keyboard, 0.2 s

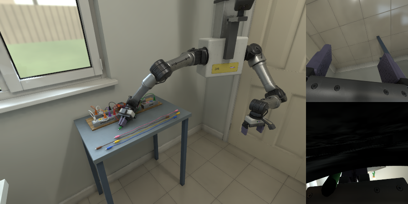R -233 549 835, -38 52 -76, 90 0 -44, 5. L 587 606 784, 0 100 0, -99 0 -15, 94. Base. Camera 1371, -2 43 90, 100 5 0

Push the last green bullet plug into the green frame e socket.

R> d2 r11 w4 x5
